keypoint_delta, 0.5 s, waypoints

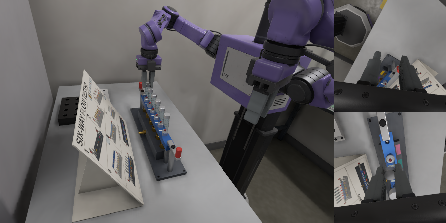R -52 342 765, -1 100 0, 94 1 34, 21. L 222 207 357, 0 100 0, -73 0 -68, 36. Base. Camera 534, 5 53 85, 100 -10 0

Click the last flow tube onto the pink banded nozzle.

R500496499488501497514500507 L500501500 B500500500
